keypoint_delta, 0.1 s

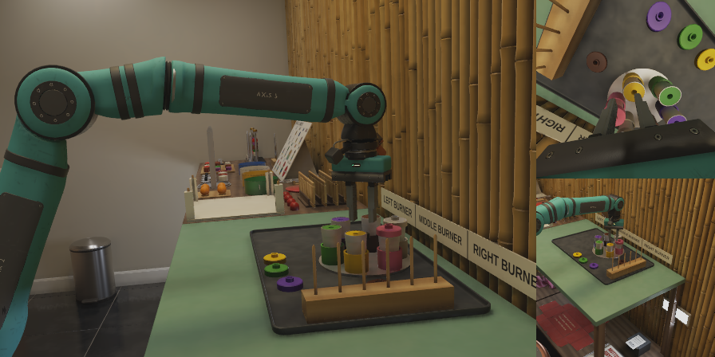R 179 239 963, 0 100 0, -83 0 56, 31. Base. Camera 1168, -1 15 99, 100 6 0

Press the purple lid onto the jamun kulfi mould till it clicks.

R435522480500499499500499499 B500500500
